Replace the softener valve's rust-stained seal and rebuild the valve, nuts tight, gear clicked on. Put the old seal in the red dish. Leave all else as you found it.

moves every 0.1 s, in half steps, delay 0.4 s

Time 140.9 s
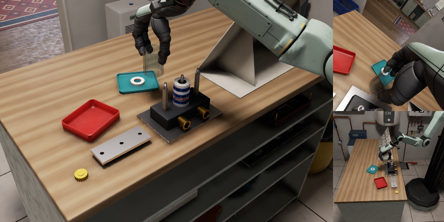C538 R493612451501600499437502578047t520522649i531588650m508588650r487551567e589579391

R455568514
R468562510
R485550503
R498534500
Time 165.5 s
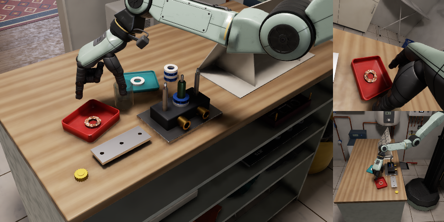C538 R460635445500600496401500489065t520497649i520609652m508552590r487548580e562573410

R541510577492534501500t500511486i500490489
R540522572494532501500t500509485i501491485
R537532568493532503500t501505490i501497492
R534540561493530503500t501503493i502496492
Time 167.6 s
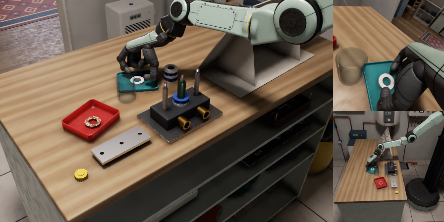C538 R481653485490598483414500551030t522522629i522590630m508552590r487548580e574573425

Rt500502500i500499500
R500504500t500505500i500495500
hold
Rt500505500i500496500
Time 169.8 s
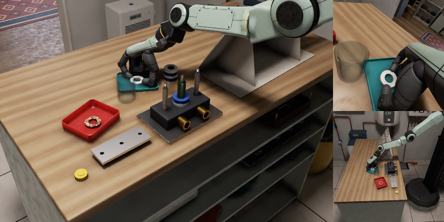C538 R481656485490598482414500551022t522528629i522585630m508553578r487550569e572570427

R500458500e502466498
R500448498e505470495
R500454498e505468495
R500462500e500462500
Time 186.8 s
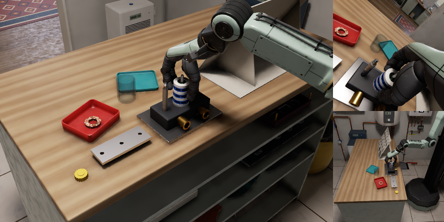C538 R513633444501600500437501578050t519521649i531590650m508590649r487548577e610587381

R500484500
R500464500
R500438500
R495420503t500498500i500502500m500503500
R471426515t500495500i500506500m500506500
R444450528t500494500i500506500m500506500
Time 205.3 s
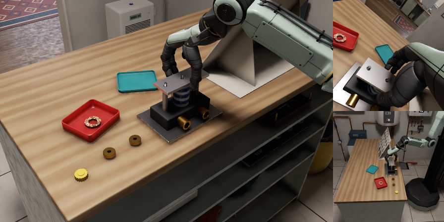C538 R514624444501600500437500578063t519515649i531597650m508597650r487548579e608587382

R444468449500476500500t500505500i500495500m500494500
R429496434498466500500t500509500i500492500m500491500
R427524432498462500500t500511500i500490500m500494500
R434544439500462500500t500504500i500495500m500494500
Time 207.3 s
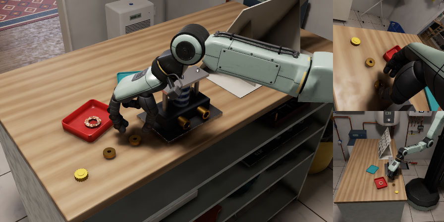C538 R484643417500600500403500522037t519528648i531584650m508584650r487548580e595583383

R500512500
hold
hold
Rt500502500i500497500m500497500
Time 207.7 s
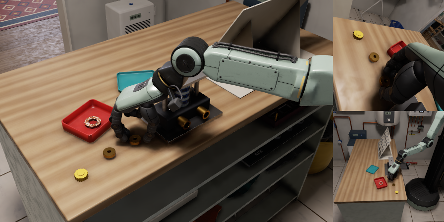C538 R484650417500600500403500522037t519528648i531584650m508584650r487548580e594583384

Rt500506500i500493500m500493500
Rt500509500i500491500m500490500
Rt500510500i500495500m500494500
Rt500502500i500495500m500495500
Rt500502499i499497499m500498499
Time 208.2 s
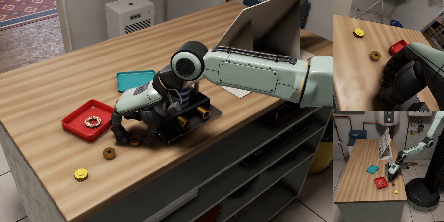C538 R484652417500600500403500522036t520528648i531583650m508584650r487548580e594583384

Rt501511497i499493498m499494497r500501497
Rt502520494i498491497m499491496r500500496
Rt502522493i499490497
Rt502522493i499488496m500490496r500500497
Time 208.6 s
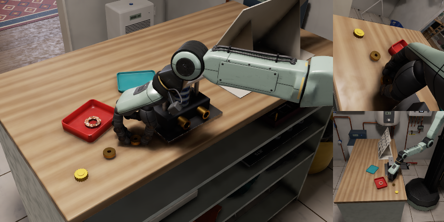C538 R484652417500600500403500522023t519534649i531576650m508576650r487548580e594583384

Rr500500497
Rr500500497
Rr500501497
R500492500r500501497
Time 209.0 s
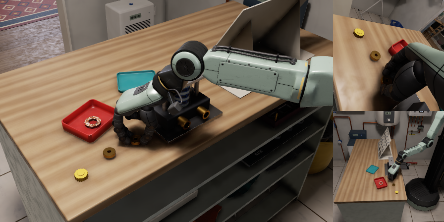C538 R484652417500600500403500522020t520536648i531576650m508575649r487548576e594583384

R500476500
R504452503500494500500r500501497
R509426508500482500500
R514410513498472500500
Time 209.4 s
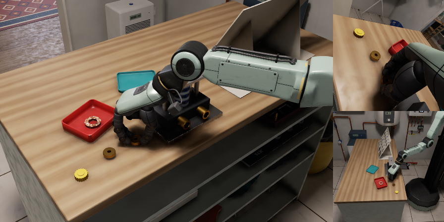C538 R485652417500600500403500522020t520536648i532575650m508574649r487549572e594583384

R517402517498466500500r500502499
R520404522498462500500
R524412525498462498500
R535428533500462498500
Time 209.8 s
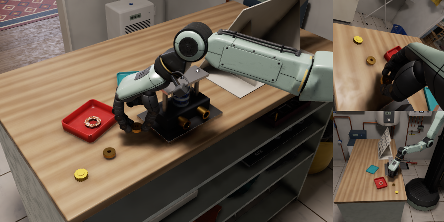C538 R486639418500600500401500514020t520536648i532575650m508574649r487550569e596583384

R547448543500462500500
R561472556498462498500
R569486565498460498500
R575496570498460498500
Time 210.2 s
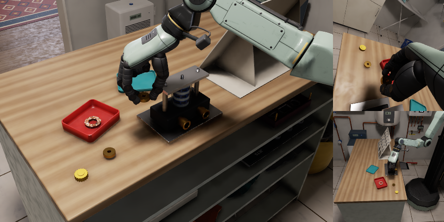C538 R491620423499600500401500486020t520536648i532575650m508574649r486552568e594582389

R577500571498462498500
R575500568498464498500
R569500565498464498500
R559500555500470498500
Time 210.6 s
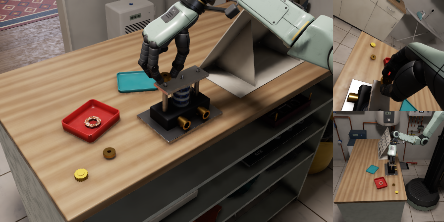C538 R505614435499600501409500458020t520536648i532575650m508574649r486552568e594580397

R542498540500480498500
R525498521500488498500
R509498508
hold
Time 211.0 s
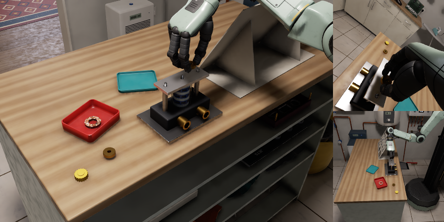C538 R520614449499600500424499435020t520536648i532575650m508574649r486552568e594576408

hold
R502510500
R502522500500498498500
R502524500
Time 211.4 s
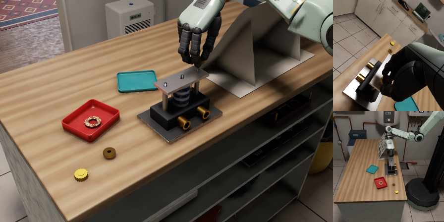C538 R525614453500600500429500430020t520536648i532575650m508574649r486552568e595575412

R500516500
R500508500
R502506500500502500500
R500502500500514500500
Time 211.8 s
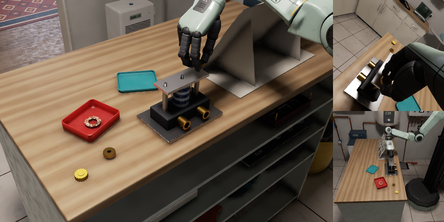C538 R525617453501600500430501429020t520536648i532575650m508574649r486552568e595575412

R500502500500530500500
R502502498500556500500
R500502498500578500500
R500502500502584500500
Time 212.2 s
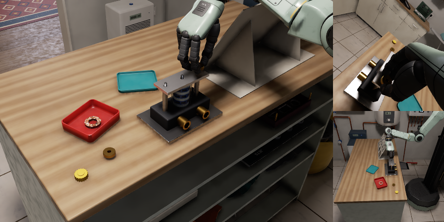C538 R524619453501600500428501430020t520536648i532575650m508575649r486552568e595575412

R500500500502582500500
R500502500502580500500
R500502500502574502500
R502500500502570502500t503521493i497488496m500491497
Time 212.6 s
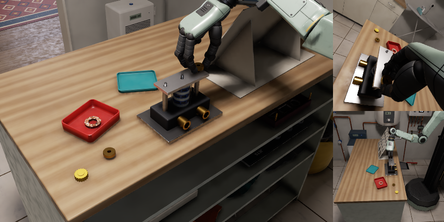C538 R525619453501600499405501469020t519536648i532575650m508574649r486552568e601580404

R500500500500568500500
R500502500500566500500
R500500500502566500500
R500500500502564498500
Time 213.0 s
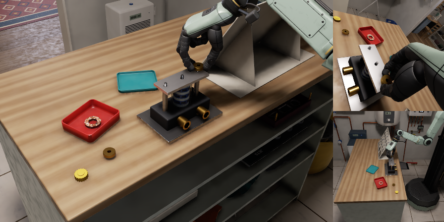C538 R525619453501600499402501520020t519536648i532575650m508574649r486552568e610586390

R500502500500564498500
R500500502500564500500
R502500502500566500500
R502500500500568498500
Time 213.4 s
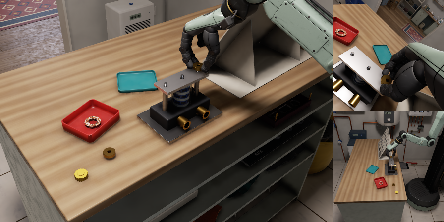C538 R525619453500600499429500570020t520536648i531575650m509575649r486552568e612587383

R500500500500570498500
R500502500500572498500
R500500502500578500500
R500500502500582500500t502521494i498488497m499492497
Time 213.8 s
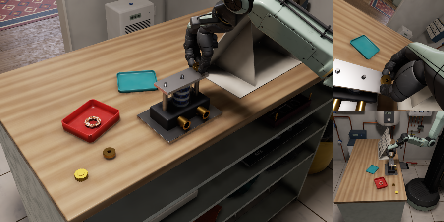C538 R525619453499600499471501596020t520536648i531575650m509574649r486552568e609587382

R502500502500570500500t501510498i499494499m500496499
R502502502498550498500t500501500i500501500m501500500
R502502500498518498500t500500499m500501500
R500502500498488500500i500502500m500501500
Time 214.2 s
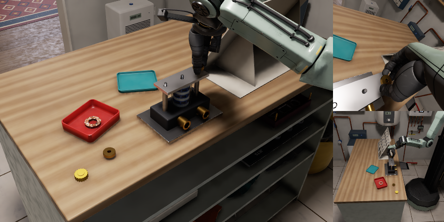C538 R525619453499600500528500596020t520536648i531575650m509574649r486552568e598584385

R500502500498458500500t501500500m500501500
R500500502500432500500i500502500m500502500
R500500500500420500500t500498500i500503500m500504500
R500500500500420502500
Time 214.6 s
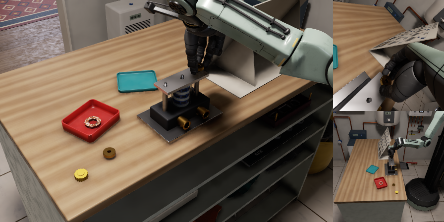C538 R525619453500600501553500585024t520533648i531576650m509575650r486552568e588580389

R502500500500424502500
R502500500500428502500
R500500500500432502500i500501500m500502500r500498505
R498500500500434502500r500499506
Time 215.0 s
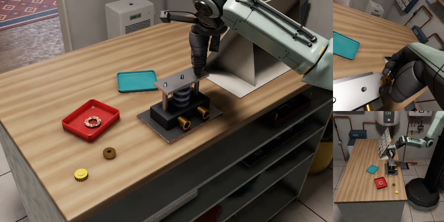C538 R525619453501600499505501600028t521532648i531579650m509578650r486552568e599584385

R498498500500434502500t499500501r500499506
R500498500500434502500m499500500r500499506
R500500500500436502500m499500500r500498505
R500500502500436502500r500498504
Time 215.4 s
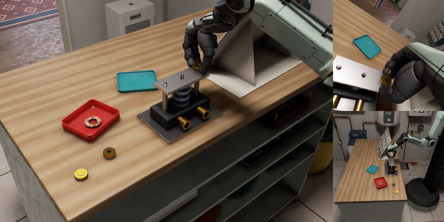C538 R525619453501600499453501588030t520531648i531580650m509580650r487551571e609587382

R500500502500434502500
R500500500498434502500
R500498500498432502500
R500498500498428502500
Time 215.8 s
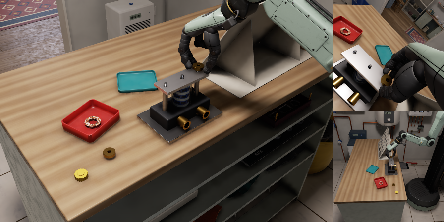C538 R525619453501600500417501556031t520531649i531581650m508581650r487549578e612587384

R500500502498424500500
R500500502498418500500t500504500i499496500m500497500
R500498500498414500500t500506500i499495500m500495500
R500498500498420500500t500506500i500495500
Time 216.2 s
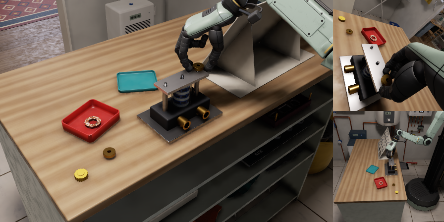C538 R525619453501600500400500507031t520531649i531581650m508581650r487548579e609585391

R498498500498440500500t500505500m501500500
R500498500498466500500t500506498i500497499m500498499
R500498500498500500500t500514496i499493498m500493498r500501497
R500498500500530500500t501519493i498491497m499490496r500500496
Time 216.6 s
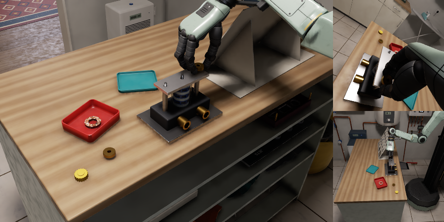C538 R525620453500600501411501455025t520534649i531578650m508579650r487548579e601580405

R500498498500560498500t501515495i498493498m500492497
R500498498500580500500t501516496i498492498m500491497r500500497
R500498500500584500500t502518495i499491498r500500497
R500498500502580500500t502521494i499490497m499490496r500500497
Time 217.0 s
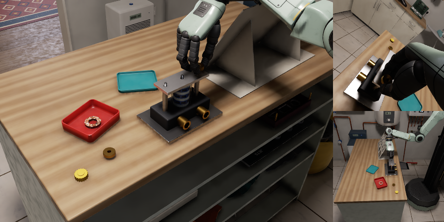C538 R525619453500600500426500433021t520537649i531576650m508578650r487549579e596576411

R500500500502578500500t503523492i498489496m499488495r500501497
R500498500502574500500r500501497
R500498502502568500500m500489496r500501497
R500498502502566500500r500501497
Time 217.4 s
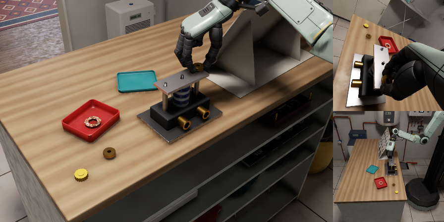C538 R525619453501600499402501480020t519537649i531575650m508577650r487549574e605582399

R500498502502566500500
R500498502502564500500
R500498502500562500500r500501499
R500498502500564500500
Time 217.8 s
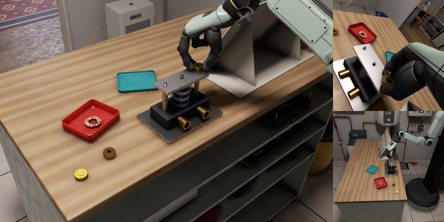C538 R525620453501600499407501536019t520537649i531575650m508576649r487550570e611586387

R500498502500566500500
R500498502500566500500
R502498502500568498500
R502498502500572498500
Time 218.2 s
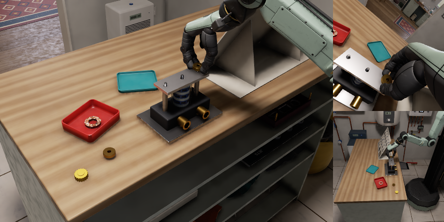C538 R525620453500600499439501579020t520537649i531575650m508576650r487551568e612587382

R502498502500574498500
R502498502498578498500
R502498502498582498500t501520494i499491498m500492497
R502498502498568498500t500508498i499496499m500496499
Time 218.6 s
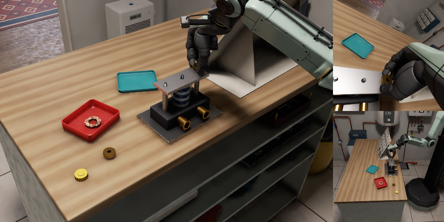C538 R524620453499600500486500599020t520537649i531575650m508576650r487551567e607586383

R502498502498544498500t501500500i500501500m500501500
R504498503498512498500t501500500
R504498501498484498500t501500500i500502500
R502500498498454500500i500502500m500501500
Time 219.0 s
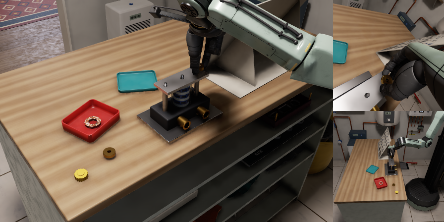C538 R524620453499600500543500590020t520536649i531574650m508576650r487551567e593582387

R502502500498428500500t501500499i500503500m500503500
R502502500500418500500t500498499i500504500m500504500
R504502499500422500500t499498499
R504502499500426500500m500501500
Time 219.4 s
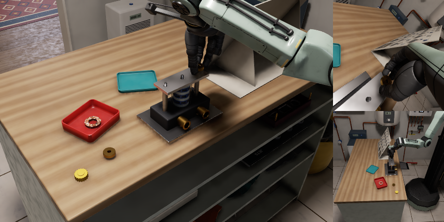C538 R524619453500600500549500587024t520533649i531575650m508577650r487551567e590580388

R502502498500428502500r500499502
R500502498500430502500r500499506
R500502498500432502500t499500500i500501500r500498509
R500502500500434502500r500498508
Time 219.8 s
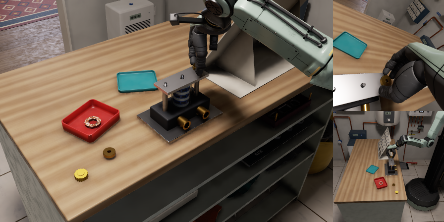C538 R525619453501600500489500599030t521531648i531580650m508581650r487551567e603585384

R500502500500436502500m500501500r500499506
R500500500498436500500
R500500500498434500500
R500502500498434502500r500500501
